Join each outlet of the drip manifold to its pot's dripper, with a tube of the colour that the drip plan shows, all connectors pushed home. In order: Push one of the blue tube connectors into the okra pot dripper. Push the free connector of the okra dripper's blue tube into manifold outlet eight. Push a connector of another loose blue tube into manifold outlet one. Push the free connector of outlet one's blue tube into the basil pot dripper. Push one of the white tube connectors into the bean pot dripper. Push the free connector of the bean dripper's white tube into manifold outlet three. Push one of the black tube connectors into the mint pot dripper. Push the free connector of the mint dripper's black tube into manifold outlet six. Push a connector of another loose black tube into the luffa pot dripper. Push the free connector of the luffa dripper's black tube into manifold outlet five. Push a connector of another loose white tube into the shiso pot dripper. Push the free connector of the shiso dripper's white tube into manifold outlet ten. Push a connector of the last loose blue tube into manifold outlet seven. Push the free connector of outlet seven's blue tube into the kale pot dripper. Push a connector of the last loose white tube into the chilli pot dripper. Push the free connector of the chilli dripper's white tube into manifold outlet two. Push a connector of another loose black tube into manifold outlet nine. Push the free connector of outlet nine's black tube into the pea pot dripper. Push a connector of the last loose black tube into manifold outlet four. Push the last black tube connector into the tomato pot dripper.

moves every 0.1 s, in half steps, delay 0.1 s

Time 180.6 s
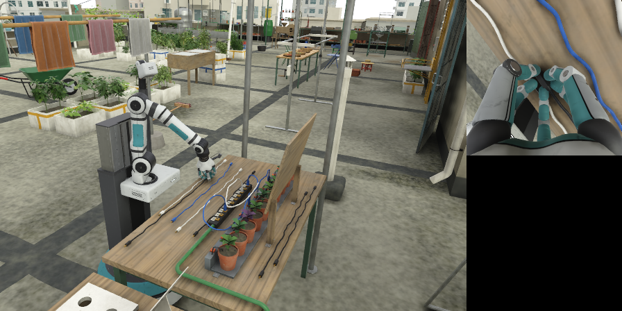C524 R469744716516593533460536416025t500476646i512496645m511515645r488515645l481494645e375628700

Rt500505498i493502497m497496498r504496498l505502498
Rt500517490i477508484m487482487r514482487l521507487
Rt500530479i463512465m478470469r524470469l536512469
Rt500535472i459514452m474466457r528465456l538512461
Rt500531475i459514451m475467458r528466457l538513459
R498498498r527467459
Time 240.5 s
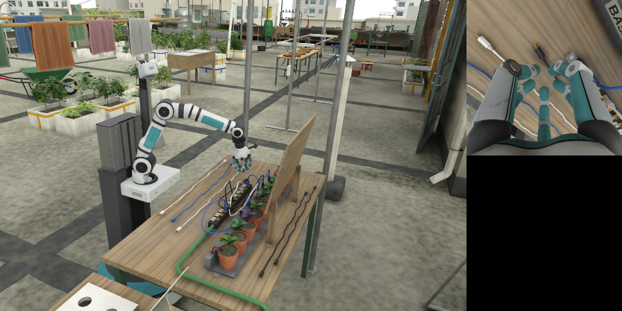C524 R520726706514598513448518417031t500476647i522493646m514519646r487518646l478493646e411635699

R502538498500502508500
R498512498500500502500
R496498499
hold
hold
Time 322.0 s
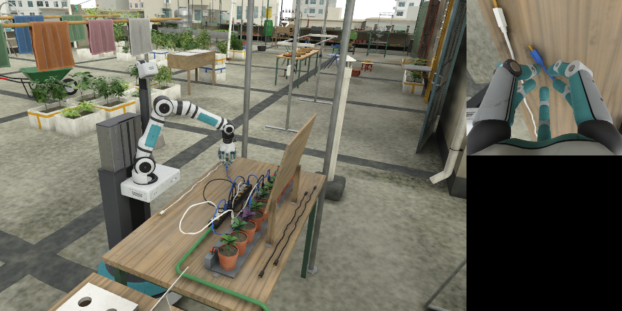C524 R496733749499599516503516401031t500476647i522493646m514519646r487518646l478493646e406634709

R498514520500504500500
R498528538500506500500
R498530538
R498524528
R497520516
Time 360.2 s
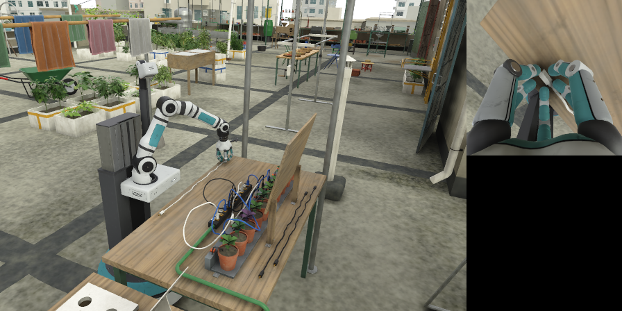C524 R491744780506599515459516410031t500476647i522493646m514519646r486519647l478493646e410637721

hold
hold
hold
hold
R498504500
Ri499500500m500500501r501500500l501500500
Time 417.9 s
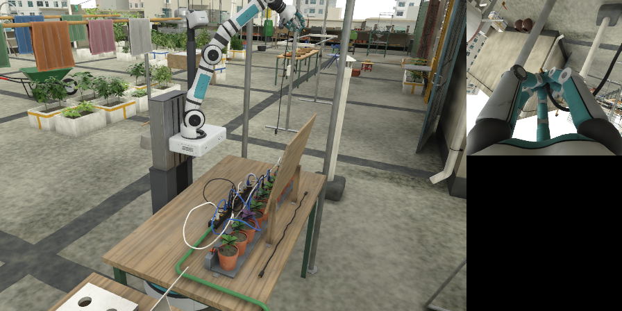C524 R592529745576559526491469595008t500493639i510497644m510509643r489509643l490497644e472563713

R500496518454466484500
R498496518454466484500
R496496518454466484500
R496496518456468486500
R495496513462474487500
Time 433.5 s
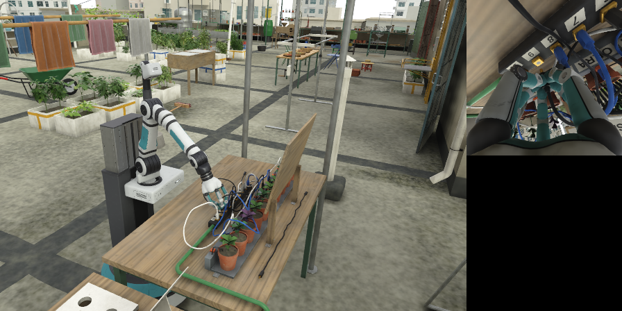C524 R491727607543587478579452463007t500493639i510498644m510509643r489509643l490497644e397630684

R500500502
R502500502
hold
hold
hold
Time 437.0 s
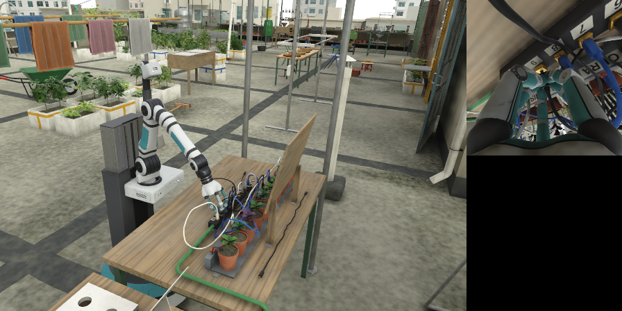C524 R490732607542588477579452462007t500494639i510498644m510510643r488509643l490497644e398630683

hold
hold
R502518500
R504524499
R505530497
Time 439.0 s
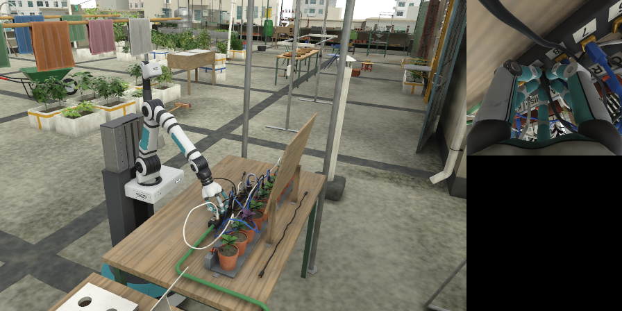C524 R490734607542588478579452462029t500476646i520493645m512518645r486517645l480494645e399631682

R479458512t500499500i503499501m507508503r500503501l497499501
R469446518r501500500l501500500
R461434520t500502500
R456426523t500501500i499500500m501498500
R456428523m498496499r500499500
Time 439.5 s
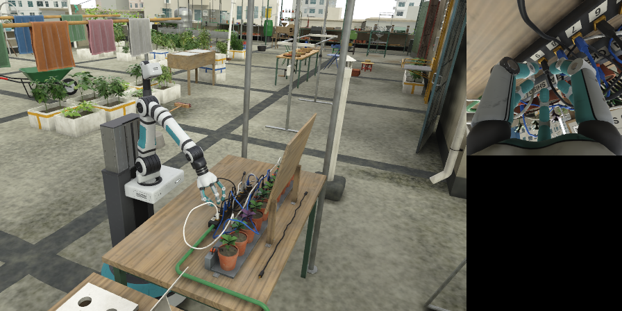C524 R483721611542588477579452462042t500473647i526491647m519527648r484522647l474492646e391629690

R461436520m497495499
R477460511
R491486502
Rm499499499
hold
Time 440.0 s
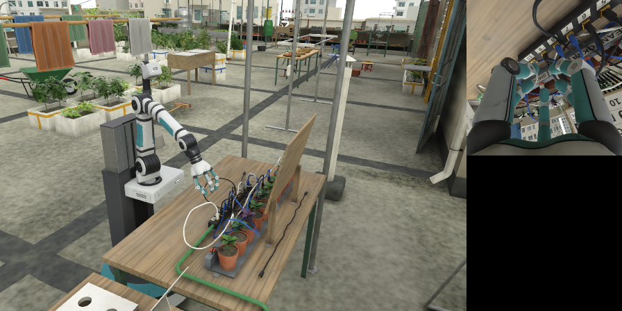C524 R476710614542588477579452462038t500473647i526491647m516522647r484522647l474492646e382628699

hold
hold
R488472508497504495500t500503500i497501500m498498500r502497500l503501500
R482444515496510489500t500504498i494502497m497496498r504495497l505502498
R501416513502520482500t500514493i481506490m489484491r512484490l518506491
R529404507509528477500t500501500i499501500m500499500r500499500l501500500
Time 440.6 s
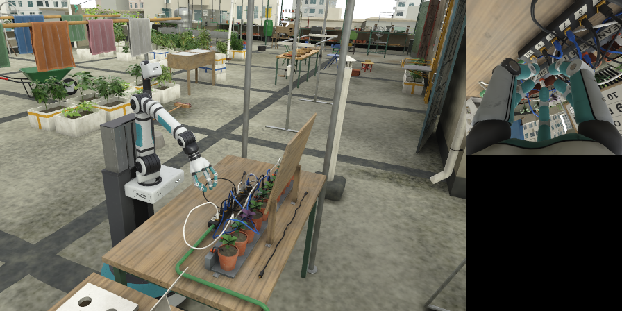C524 R475704616544586474576449460033t500475646i523492646m514520646r486520647l476492646e378628703

R553404518513528476500t500505498i493502497m496494497r504494497l507502497
R564414537515522477500t500510495i487504492m492489492r508488492l514504492
R567430558517516479500t500496502i506498503m503505503r496505503l495498503
R565444574520512482500r494508505
R560458587524508485500
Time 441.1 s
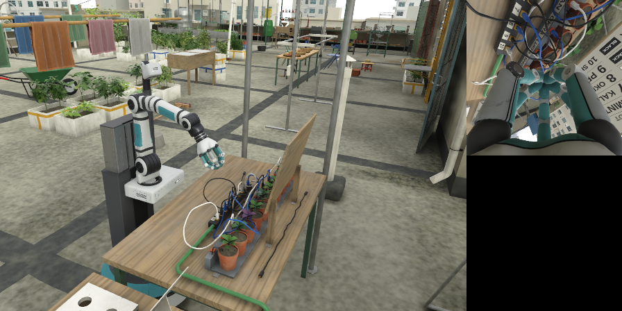C524 R489680624555579473554442439008t500486642i510496640m507509640r494508640l490496640e375629704

R555470594525506489500l494499503
R549482601524504493500
R542492606526504495500
R533500610527504498500
R524508612529504500500
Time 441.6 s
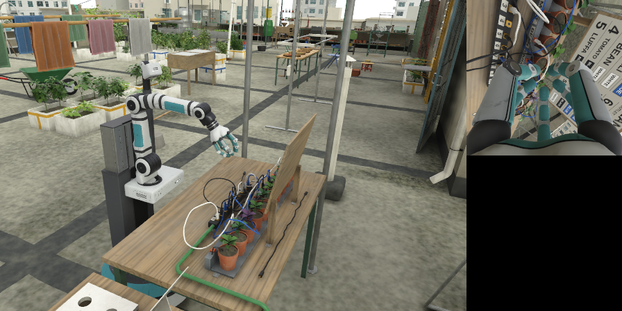C524 R504673654560579488544455422030t500476646i522493646m513519646r486518646l478493647e373629701

R516516612528504504500
R508522612527506508500
R498530612528508510500
R490536608529510515500
R487542604529514519500
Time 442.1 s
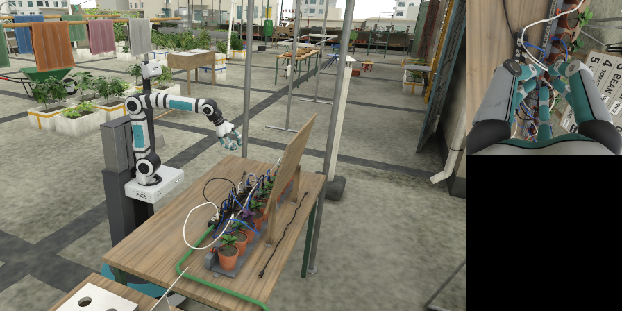C524 R507679685555584505540479411031t500476646i522493646m513519646r486518646l478493647e373629699

R490548598526516520500
R513556591525520524500
R539564582523522528500
R553574573520526531500
R551580567517528533500
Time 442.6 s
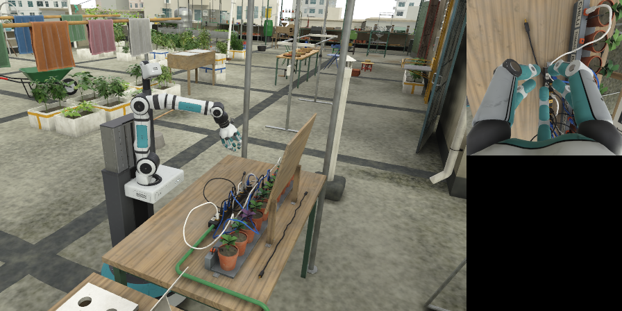C524 R509692709539591515526505404031t500476646i522493646m513519646r486518646l478493647e383628697

R545588557513532532500
R539596548511536531500
R531604536508538530500
R525606524504536530500
R516592512501522523500
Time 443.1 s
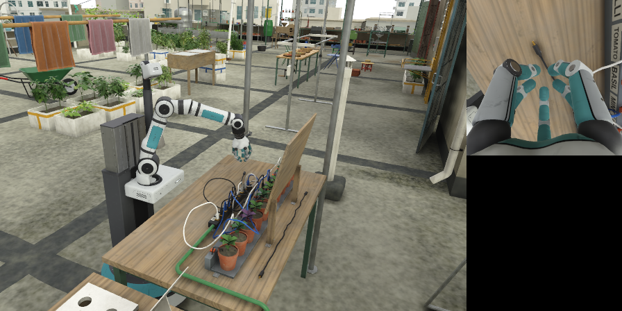C524 R521718724515597517491518402031t500476646i522493646m513519646r486518646l478493647e413633701

R507570504500508516500
R502536500
R498510500
hold
hold
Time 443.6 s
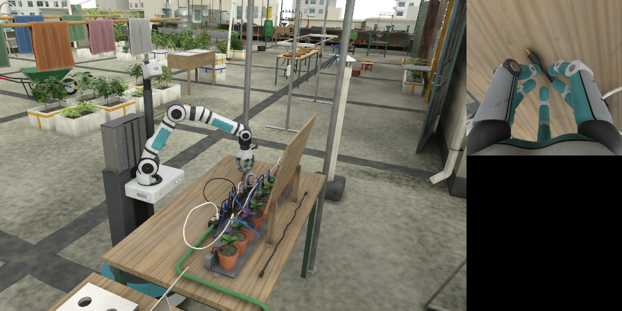C524 R523734726503599516478516404031t500476646i522493646m513519646r486518646l478493647e425639703

hold
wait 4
R498512516500498500500
R498526534
R500530537500498500500
R502524527
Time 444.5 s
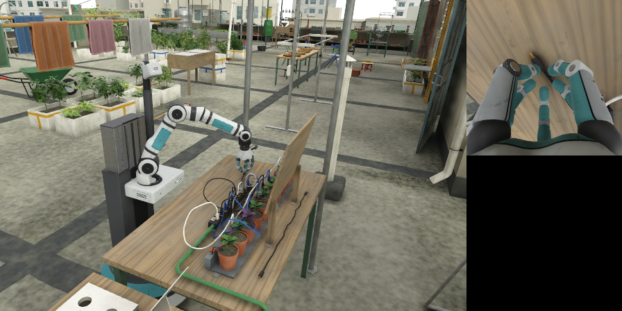C524 R523737729503599516479516404031t500476646i522493646m513519646r486518646l478493647e426640704

R502520517
R500520508
R498518502
R496518499
R498510500
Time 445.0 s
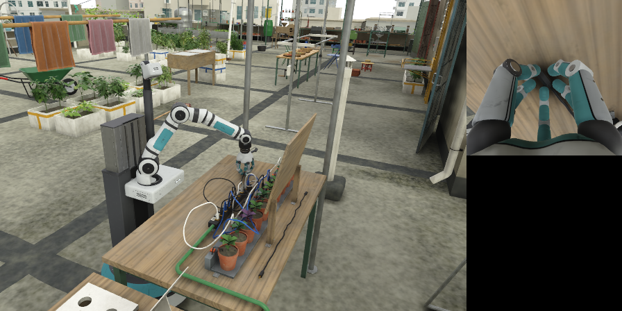C524 R524744734503599516480516403031t500476646i522493646m513519646r486518646l478493647e430642706

hold
Rm501501501
Rr500501501
Rr500502501
Rt500503501i497501501m499498501r502499501l504501500
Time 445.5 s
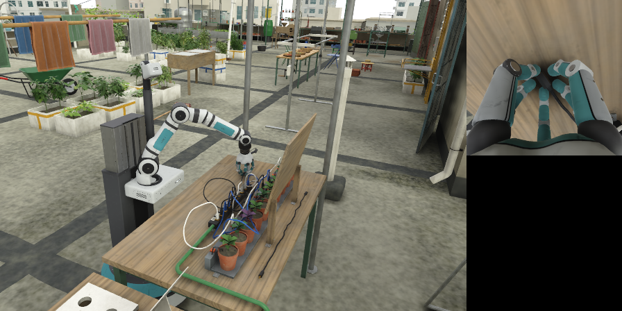C524 R524744734503599516480516403030t500476646i522493646m513518646r486518646l478493647e430642706

Rt500504500i496502500m498497500r503497500l505502499
Rt500503500i495502500m498496500l505502500
Rt500499500i494502500m500499500r501500500l505502500
Rt500499499r500501500l505501500
Ri495502500l505501500
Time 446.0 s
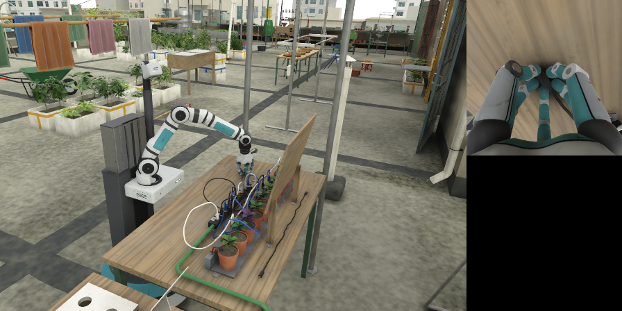C524 R524744734503599516480516403027t500477647i517495647m512517647r488516647l483495647e430642706

Ri494502500l506501500
Ri494502499l503501500
Ri498501499
Rt500503499i495501497m498497499r503497499l505502497
R498500498506500499500
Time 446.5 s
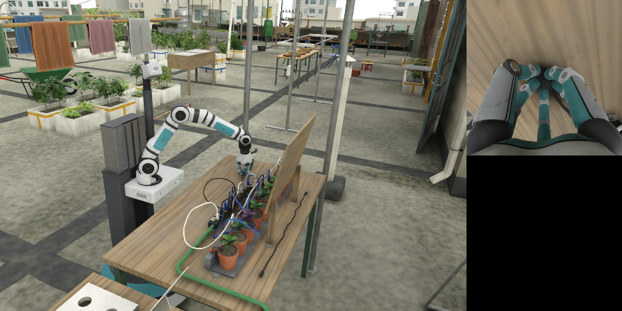C524 R524744734504599516480516403027t500477646i513496647m512517646r487517646l486496648e430642706

R497496497517500496500m498497498
R497494495526500494500l505501497
R495494493528500494500
R497494493522500495500
Rr502498498
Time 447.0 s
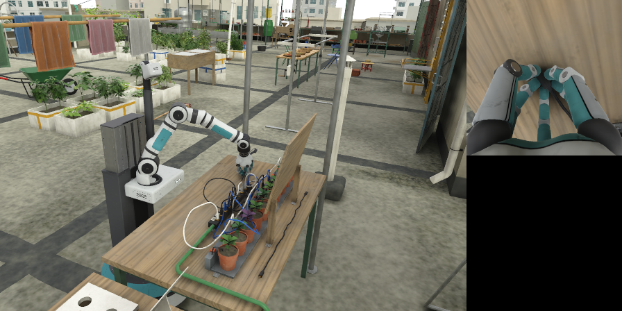C524 R524743733507594535481535408026t500477646i513496647m512516646r488516647l487496647e428640702

R498498500
hold
hold
Rt500511494i483505488m489487491r510487491l517505489
Rt500525485i466511471m479473476r520473476l534510472
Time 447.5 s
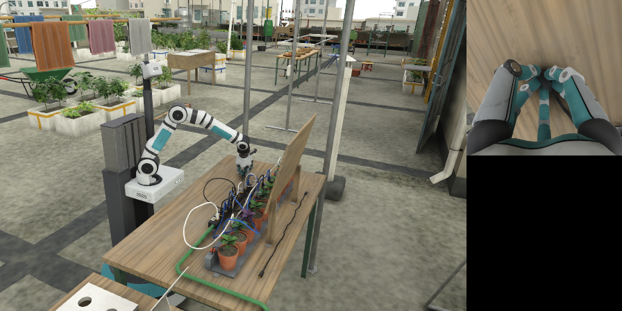C524 R524743733508593535481536409025t500478646i513496647m512516646r488515646l487496647e428640702

Rt500535473i456514450m472463457r527463457l545514451
Rt500534472i456512449m472465457r528465456l546511448
Ri456510451m474468460
R498494500t500526479m478469462r524471462l544512450
R498482500t500523482i457506456m481470466r524474466l542514454
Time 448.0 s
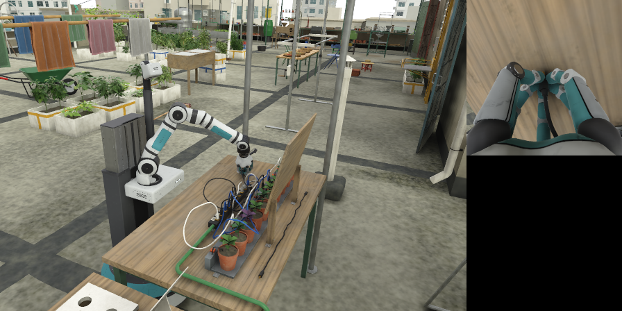C524 R524743733508593535481536409008t500487641i511502644m503511641r491507642l489495645e427640702

R496468499t500519487i461503464m486473475r522479474l538514463
R496450499t500515490i463501468m490476480r521482479l534514468
R498440500l536514466
R498458498t500516489i462501467r521483479l537515464
R498484498
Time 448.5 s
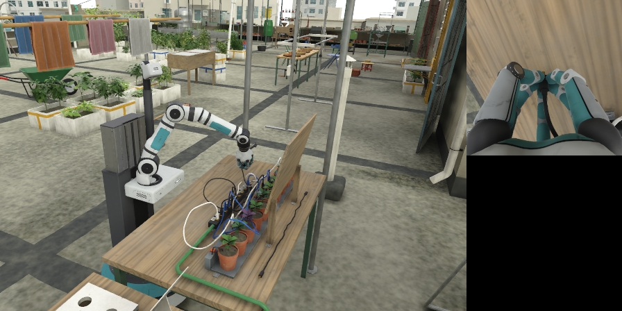C524 R524733733508593535481536409008t500487642i511502644m503511642r491507642l489496645e424638701

R498496500i461500466m490475480
hold
Ri461499465r522483479l537516463
hold
R498506500i460499465m490475480
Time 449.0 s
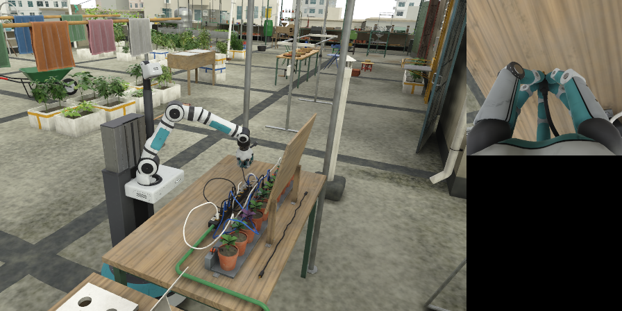C524 R524732733508593535481536409008t500487642i511501644m505510642r492508642l489497645e424638701

R498518500
R498528500i459499464r521484480
R498530498
R497530497i458499462m490475479l537515462
R496530499t499518488i458499460m489475478r521483479l538515461
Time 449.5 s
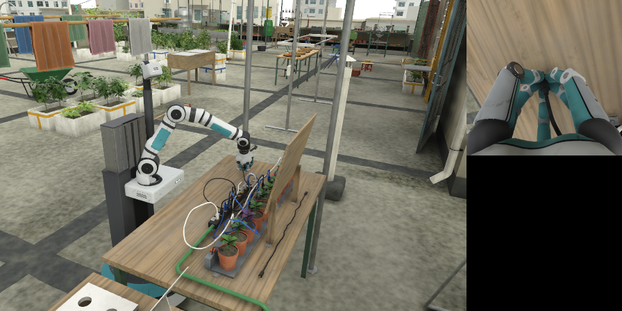C524 R524739733508593536481536409008t500486642i512500645m506510643r493508642l489498645e426639702

R498522500i457499460l538515460
R498510500t499519487m487474477r521481478l539514459
Rt499520486i456500459m486474476l539513458
Rt500521485i456501458m484474475r520480477l540512457
Rt500522484i455503457m483474474r519479477l541510456
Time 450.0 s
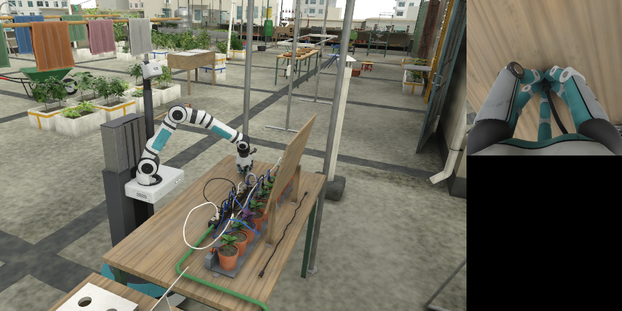C524 R524743733508593535481536409007t500486642i510493645m509506642r499510641l490504644e427640702

Rt500516489i467509470m485487486r506485488l529500474
Rt500503498i492505494m493502499r494498502l502494500
Rt500493503i509500501m500512505r481506510l483489508
Rt500489503i513499501m499519506r479509510l479488508
Rt500490503i512500501r483509507l483489505
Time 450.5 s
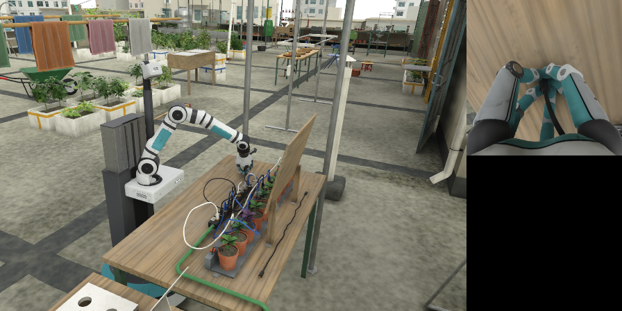C524 R524743733508593535481536409017t500480644i514490645m514507643r497514642l486502644e427640702

Rt500489502i511501501m502514503r489509503l487490502
Rt500492501i509502501m503509502r491507502l492492501
Rt500495501m503507501
Rt500499500r496502501
Rt500501500
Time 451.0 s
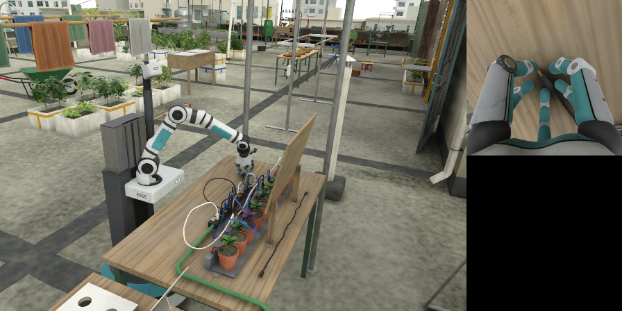C524 R524743733508593535481536409042t500469646i526491647m517522646r484523646l473492646e427640702

Rt500502500
hold
hold
hold
R497476497496500501500t500501500i498501500m499499500r501499500l501500500
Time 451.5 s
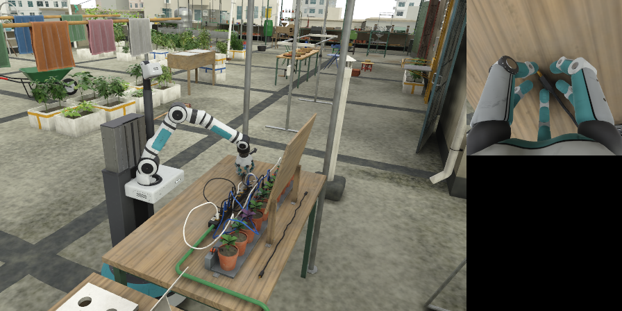C524 R524743733508593535481536409042t500471646i527491647m517523646r483523646l472492646e427640702

R496456491489500504500t500505500i495502500m497497500r502496500l504501500
R494438482481500504500
R492440474476500505500t500504500m497497500r502497500l504501500
R492472472478500505500t500503498i494502497m497495498r503496498l505501498
R493508476485500503500t500510495i484505492m491487493r509487493l515505493
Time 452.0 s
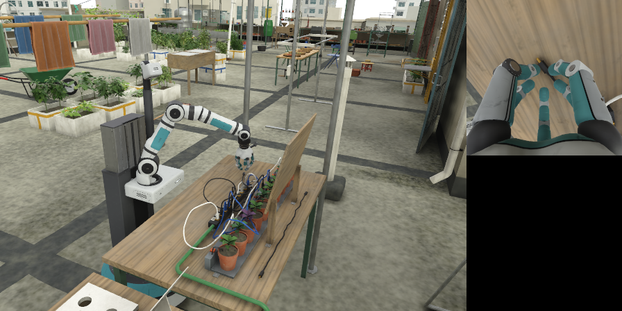C524 R523731729505598522480522405033t500476646i523493647m514520646r485520646l476493646e424638702

R495516485491500502500t500501500i498500499m499499500r501499500l501500500
Rt500505499i493502497m496494497r504494497l507502497
Rt500495503i509497504m504506504r496506504l493498504
hold
R498502502
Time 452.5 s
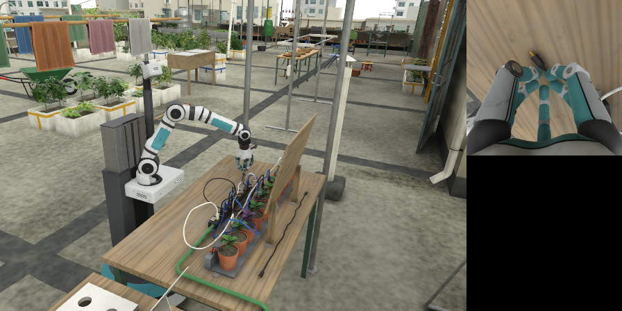C524 R522733726503599516480516403022t500480645i517494644m511515644r489515644l482494644e424639703

R500514510500494500500t500498501r498503501
R500526518500488500500
R501528523500490500500
R501524523
R500520516
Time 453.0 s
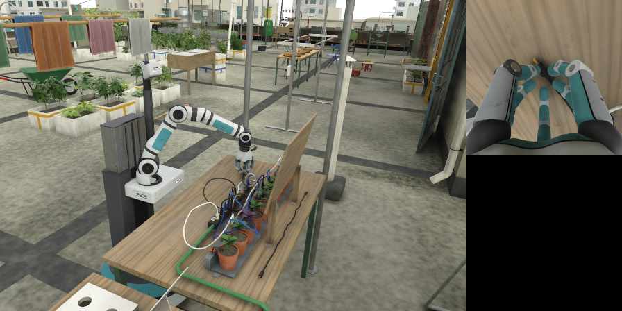C524 R523739730502599516486516402030t500477647i522493646m513518647r486519646l478493647e427640704

R498520508
R498518502
R498516500
R498510500
hold
